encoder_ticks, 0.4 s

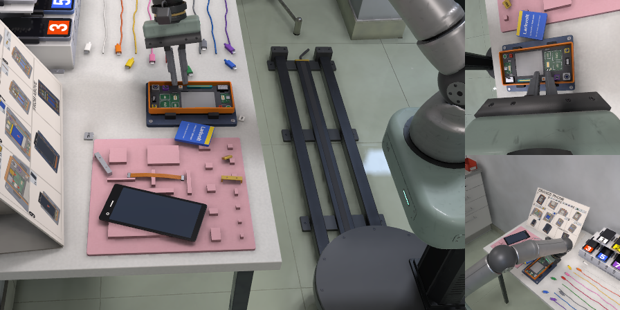R joints 40 47 30 78 0 74 -104, 577 -141 46, -14 42 -90, 99 0 -15, 10. Torso joints 414. Camera 645 898 918, -13 -68 -72, -99 10 8
2508,2587,2387,2941,2049,2890,860,10,414

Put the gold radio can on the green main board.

2509,2516,2435,3067,2064,2833,822,24,414
